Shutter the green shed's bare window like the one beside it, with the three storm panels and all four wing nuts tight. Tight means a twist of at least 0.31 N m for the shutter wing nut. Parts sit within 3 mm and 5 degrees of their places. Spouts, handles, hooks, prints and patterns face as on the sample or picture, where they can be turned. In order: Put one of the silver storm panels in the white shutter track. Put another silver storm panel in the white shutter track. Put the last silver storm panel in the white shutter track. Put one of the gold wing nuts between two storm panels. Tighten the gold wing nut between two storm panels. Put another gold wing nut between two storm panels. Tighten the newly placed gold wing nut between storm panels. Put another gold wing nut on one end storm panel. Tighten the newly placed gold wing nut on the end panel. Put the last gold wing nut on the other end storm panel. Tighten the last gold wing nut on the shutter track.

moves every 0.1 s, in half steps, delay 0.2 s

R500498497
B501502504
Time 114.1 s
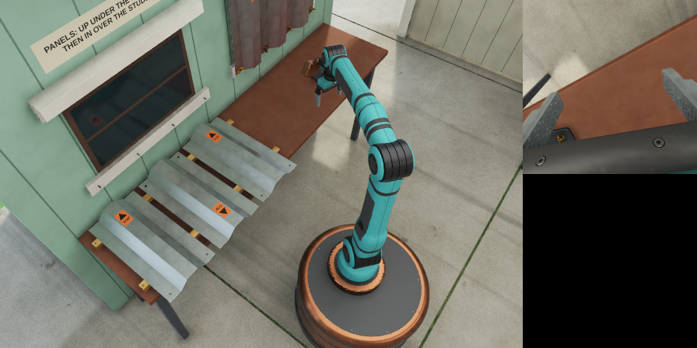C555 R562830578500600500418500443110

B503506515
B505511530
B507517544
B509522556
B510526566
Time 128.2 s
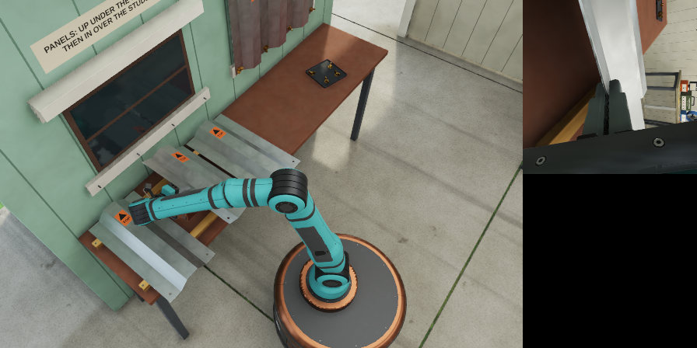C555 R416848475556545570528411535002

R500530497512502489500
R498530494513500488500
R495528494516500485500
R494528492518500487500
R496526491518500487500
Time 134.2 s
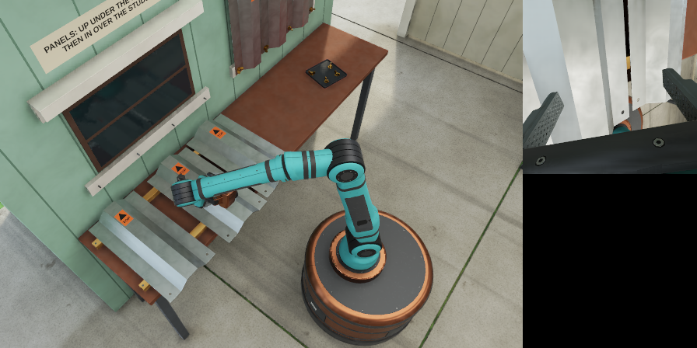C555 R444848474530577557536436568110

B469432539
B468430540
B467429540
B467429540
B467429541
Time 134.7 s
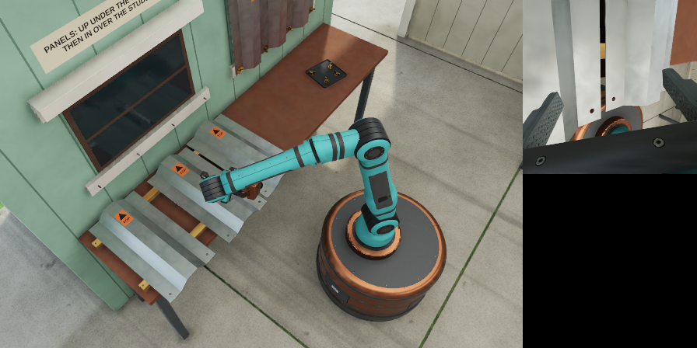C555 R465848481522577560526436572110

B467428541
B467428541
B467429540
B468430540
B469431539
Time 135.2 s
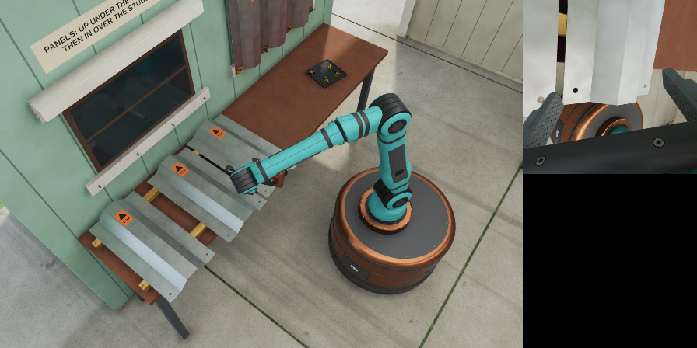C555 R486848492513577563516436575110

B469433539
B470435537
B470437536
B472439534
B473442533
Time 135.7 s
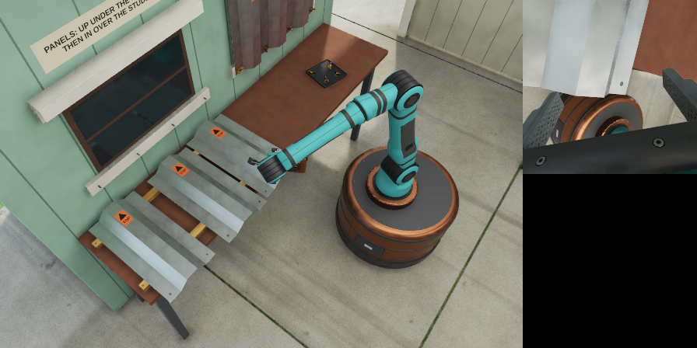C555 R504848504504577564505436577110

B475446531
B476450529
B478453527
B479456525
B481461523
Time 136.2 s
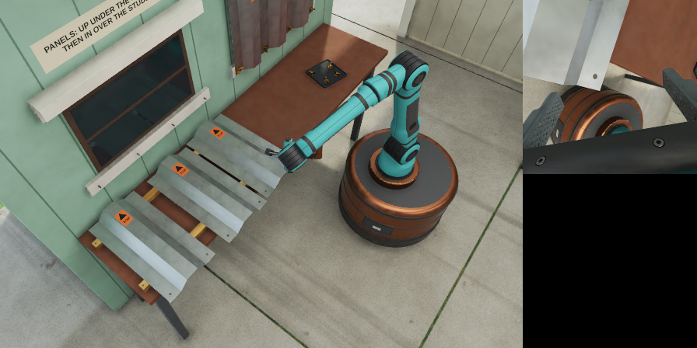C555 R518848517497577564496436577110

B483465520
B485470517
B487474515
B490479513
B492483510
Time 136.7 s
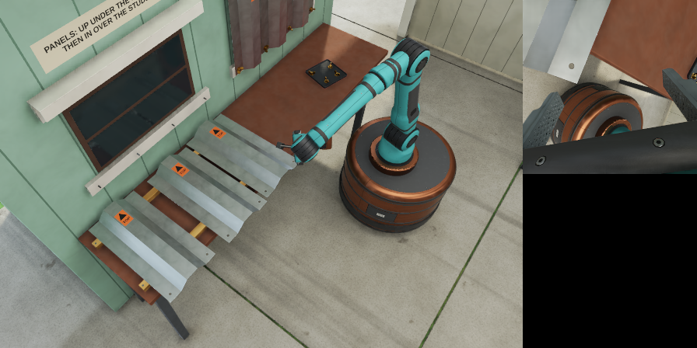C555 R526848526492577564490436576110

B494488506
B496493504
hold
hold
hold
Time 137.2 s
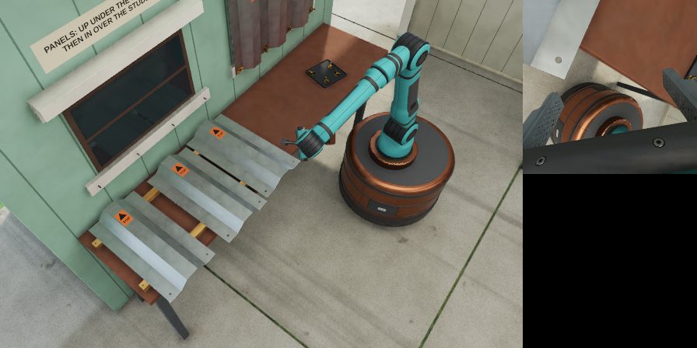C555 R530848530490577563488436576110

hold
R500498503498494501500
R498500501497488500497
R494500499493474500500
R489502496490462500495
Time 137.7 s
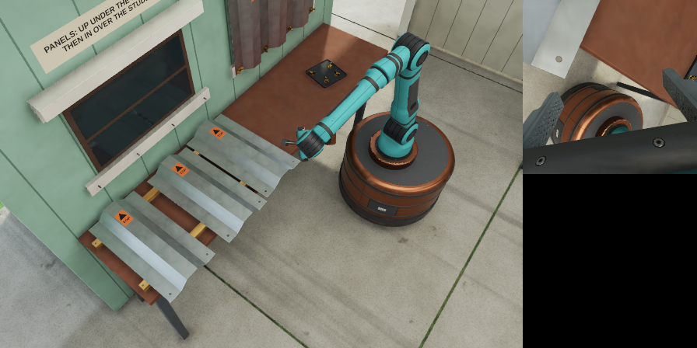C555 R529848530489577563487436576110

R484502492488446501500
R480506487488436501496
R479506478491428502500
R478506471494426505497
R478510464496424505500
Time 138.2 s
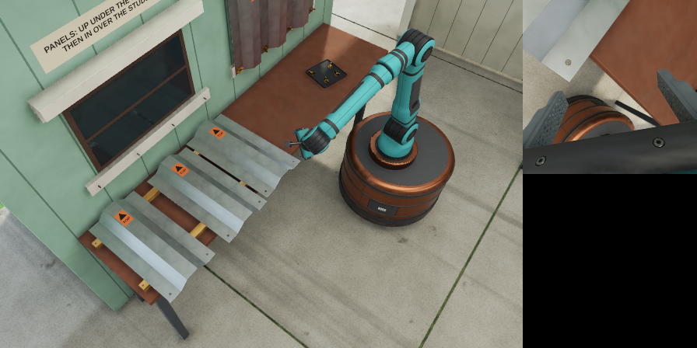C555 R527849529474580554468440573099

R477512460499424506497
R475518451502424506500
R476524445503424508497
R477530437505424506500
R481532432508424507496
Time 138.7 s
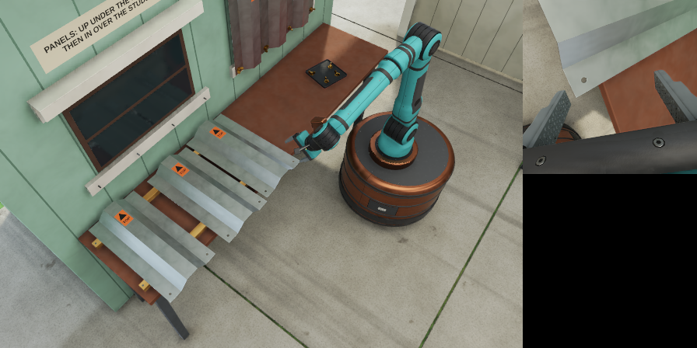C555 R522852521448580531436440548090

R486532428509424508500
R489528426511424512497
R493526425510426513500
R499524423511426514497
R505522421510426517500
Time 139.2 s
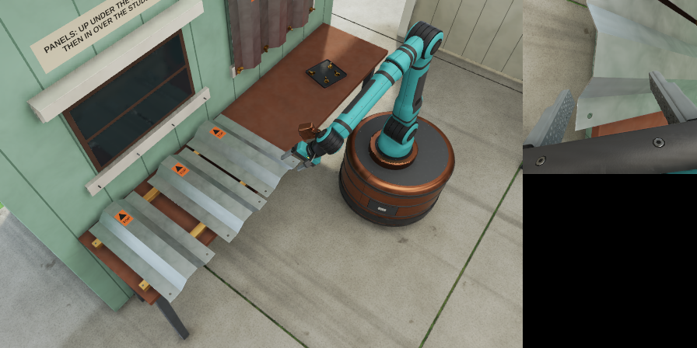C555 R519857509436576509425436512083

R510520420510428517500
R512516423509432518500
R514514432508440517497
R510508447506454515500
R509504463504468509500
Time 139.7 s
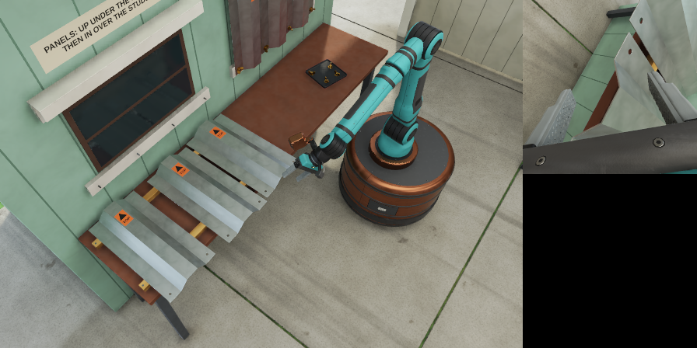C555 R519862494431570482435429472080

R506502481502482506500
R504500492
hold
hold
hold
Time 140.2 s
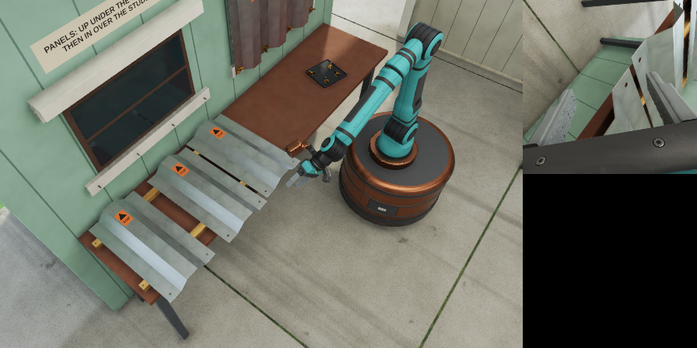C555 R520864486432566469448426457077

R484512505502494503480
R463530508505490506460
R441548512507484510468
R428558514508482511486
R430548520507484510500
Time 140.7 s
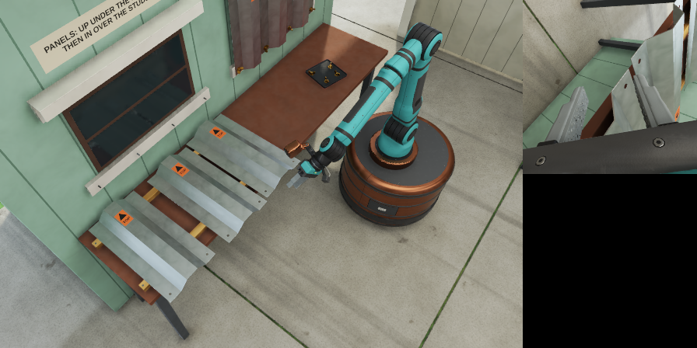C555 R519865487431566468450426455041

R436536525
R448518527502494503500
R459510526
R472502519
hold
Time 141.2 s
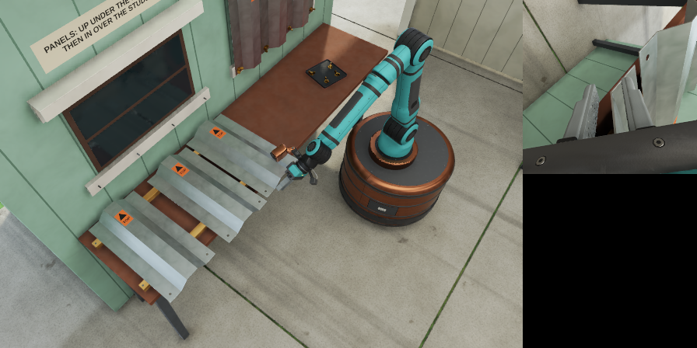C555 R506874490431564465458426448027

hold
hold
hold
R501498502500500500473
hold
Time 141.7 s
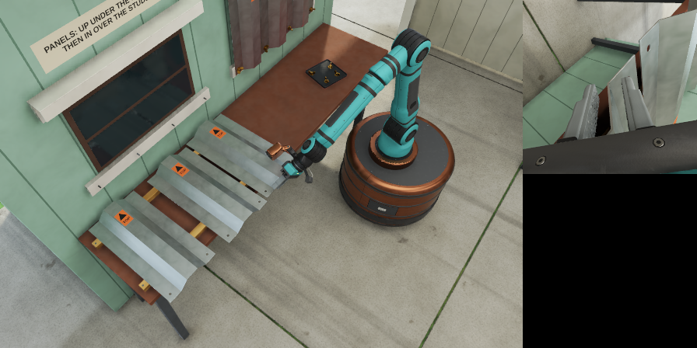C555 R502875492431563465459426447027

hold
hold
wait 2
R522496486
R543498470
R569500448501500502500
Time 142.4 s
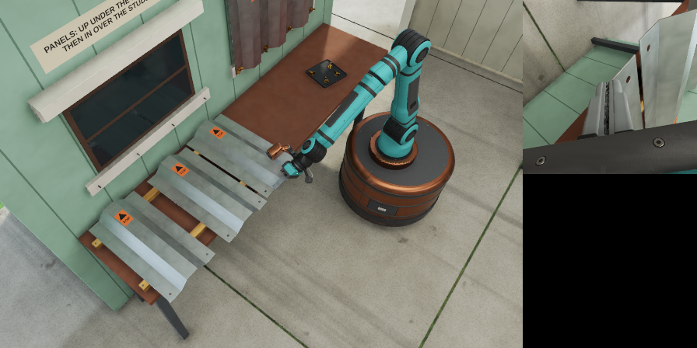C555 R502875492431563465458426447002

R586506435504500505500
R593522430508500511500
R591540431513500518500
R572564446522498526500
R549582463527498532500
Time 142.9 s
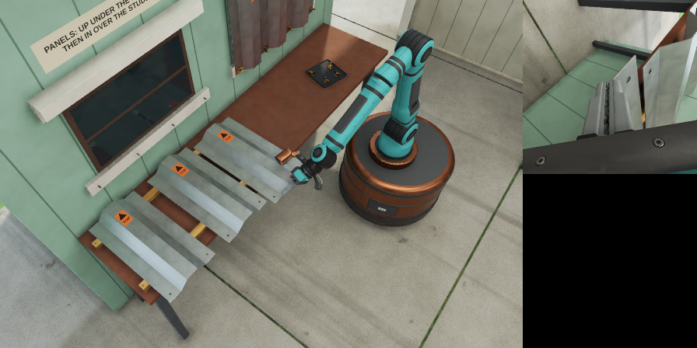C555 R513876484430562466459426447002

R520592483531498537500
R500596500533498540500
R486596511533498540500
R477592520533496540500
R472584523533496537500
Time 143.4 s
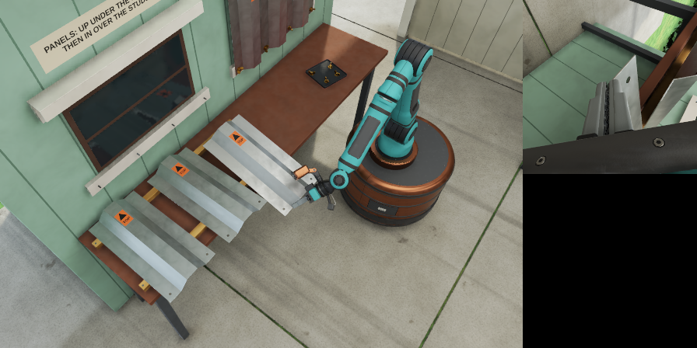C555 R522891477417551477475429435002

R468574527535494539500
R463566531535496539500
R460562533535496539500
R455560534535496539500
R452556536535496539500
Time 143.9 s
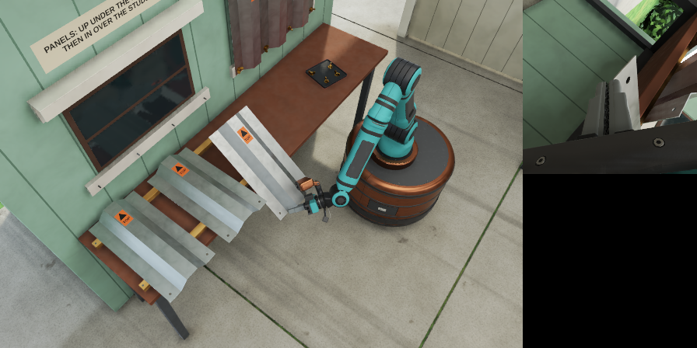C555 R516908482405527487495442419002

R449552539536496538500
R447546543536496538500
R444540545536496538500
R441530547536496538500
R437510550536498538500
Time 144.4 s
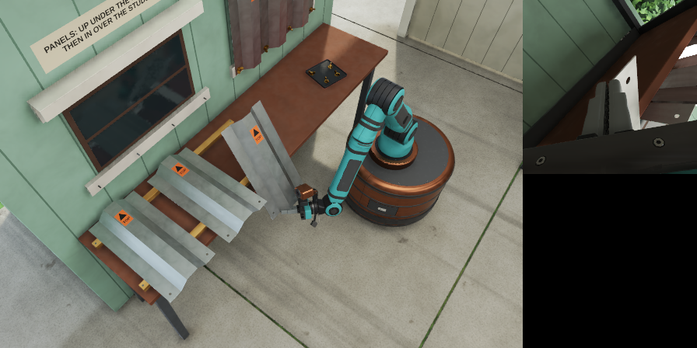C555 R507918489400501491508462408002

R436484551535498536500
R439442549534498532500
R445400544530498530500
R464366529524498522500
R485346514518500517500
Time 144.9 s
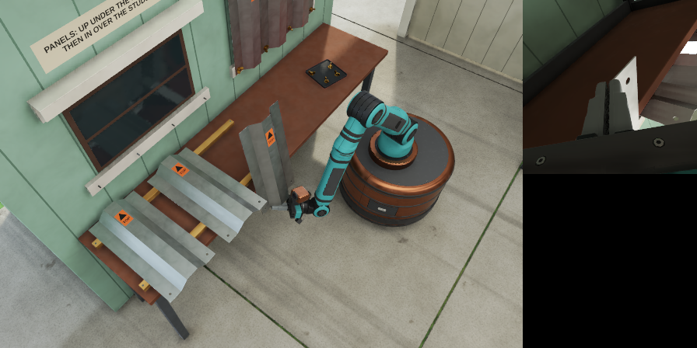C555 R497919496403480488515484402002

R509340496511500512500
R524338485507502510500
R527338480
R521338484504500505500
R513336490
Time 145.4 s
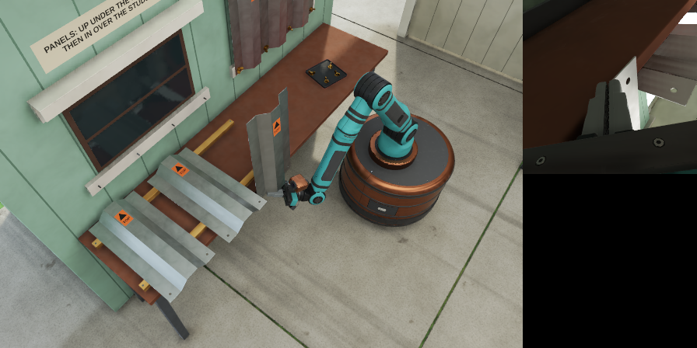C555 R494893499405472485517496401002

R505334496
R497334500
R490336503
R471336512
R453346521
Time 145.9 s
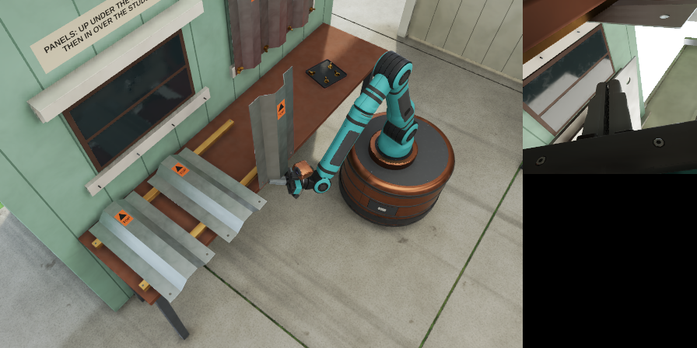C555 R496864496405472484517498401002

R423368533
R398396547
R378430557
R364456562
R359478566
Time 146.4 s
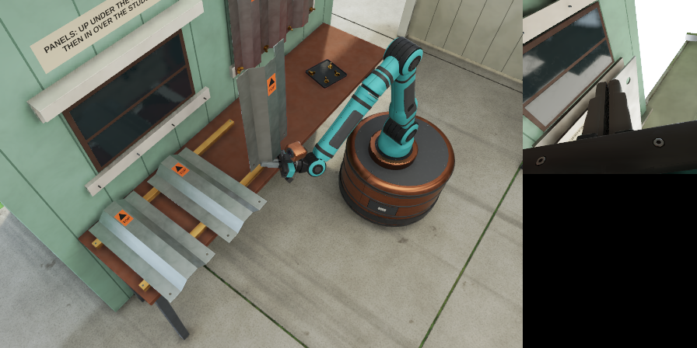C555 R486837500405472484517498401002

R356490568
R361502572
R367510573498502501500
R377520576497502500500
R385528577496502498500
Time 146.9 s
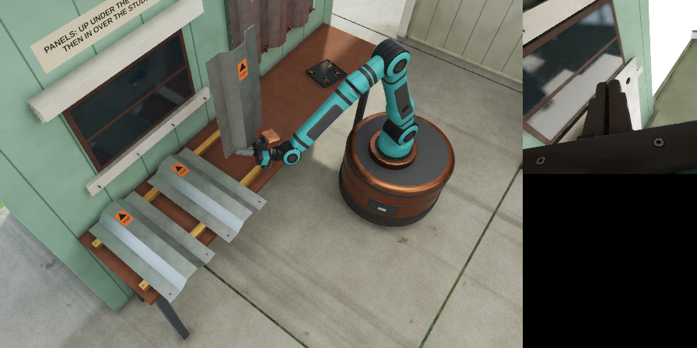C555 R460832511406471484517498402002

R392534579498500497500
R397540580496500495500
R407540575496500495500
R415536569495502494500
R424532562494502492500
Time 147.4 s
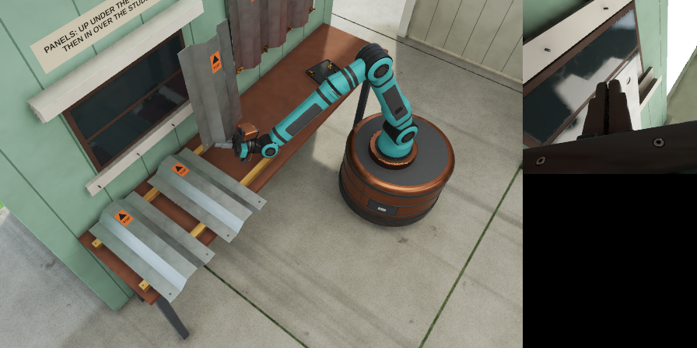C555 R438838526405473485517495402002

R434526555496502491500
R443520548494500492500
R451514542496502495500
R460508533496500495500
R471500524
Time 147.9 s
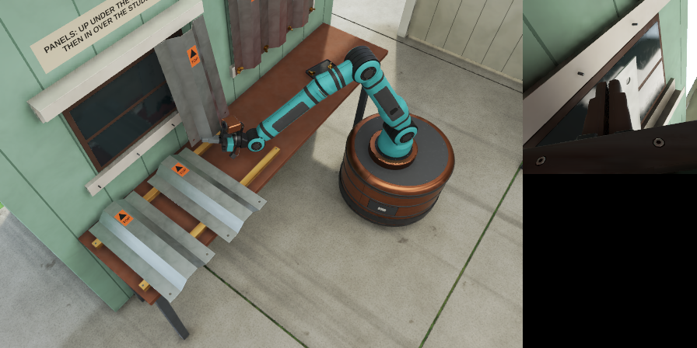C555 R422846538403478487516488402002

R483496518
R492498509502500499500
hold
R500494500502500496500
hold
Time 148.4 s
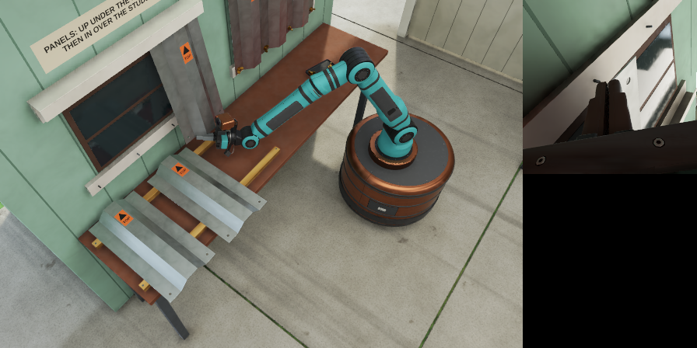C555 R417847542403479487516486402002

hold
R490484507506500498500
R478472514509500498500
R465462524513500500500
R460460530514500505500
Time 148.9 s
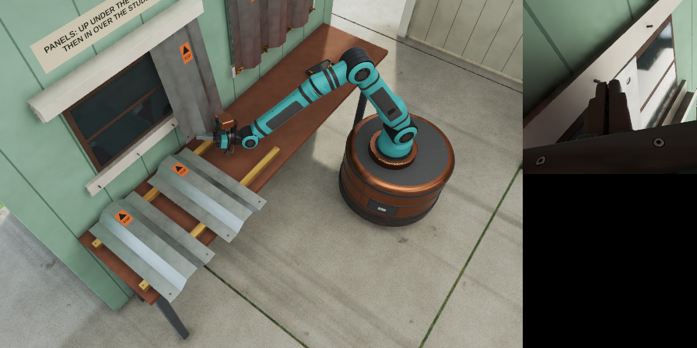C555 R417847542403479487516486402002

R455466534515502506500
R453470538513500510500
R453480538511500512500
R458488534510500513500
R471494524
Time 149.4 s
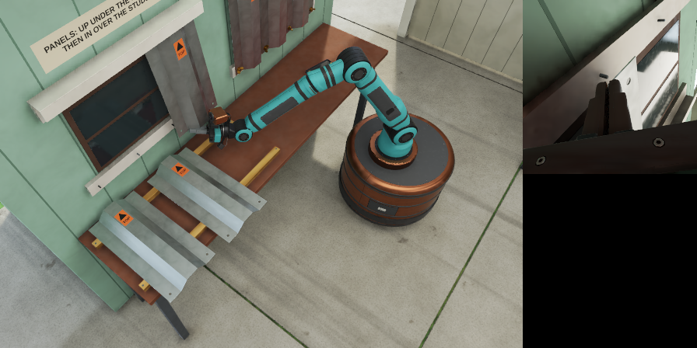C555 R409841548403478486516494401002

hold
hold
hold
hold
hold
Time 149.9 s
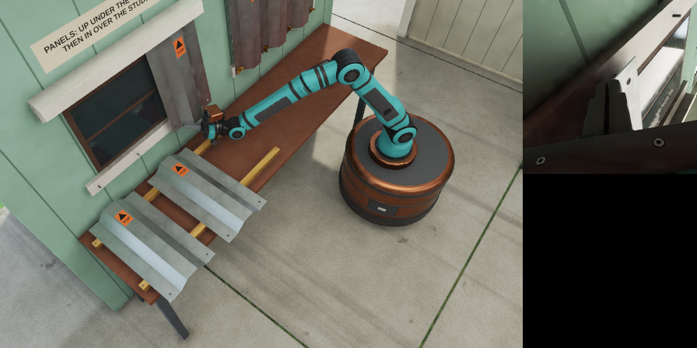C555 R404840553405473485516498401002

hold
R503494498503500500500
R504494495
hold
hold
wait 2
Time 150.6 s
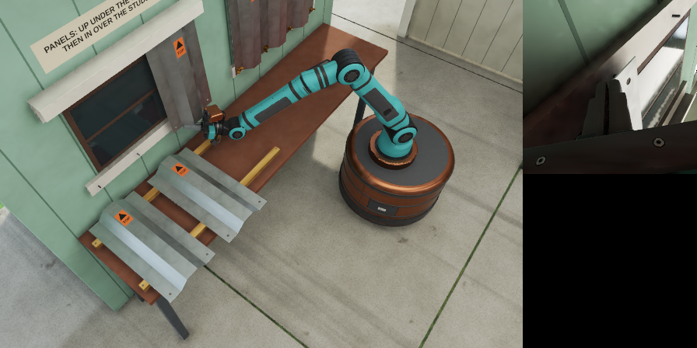C555 R404840552405473485516499401002

R501494502
R497494502501500502500
R492494506
R490494507501500504500
R490494507
R492494509502500503500
R490496507504500502500
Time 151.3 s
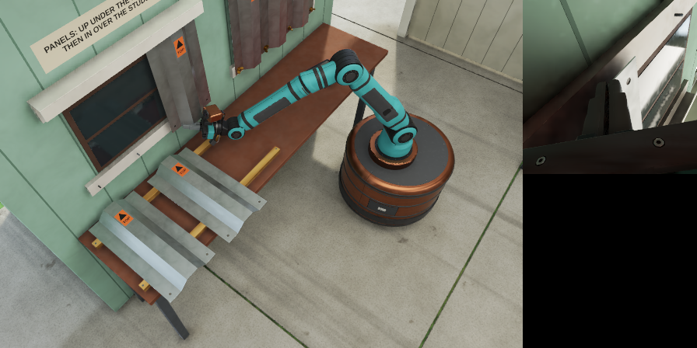C555 R402840553405471485516498401002

R490498507506500501500
R495500506
R498500504504500502500
hold
R500494500
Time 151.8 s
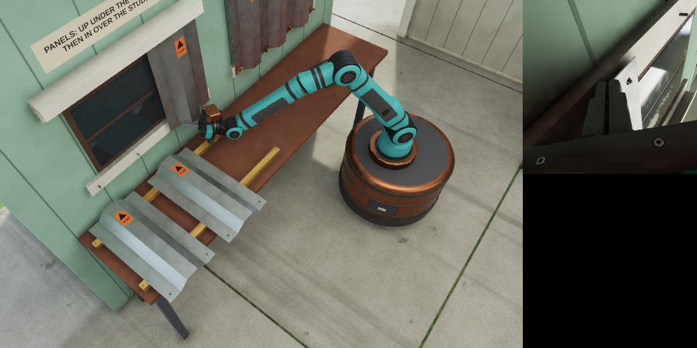C555 R401841554406470485516500401002

hold
hold
hold
hold
hold
hold
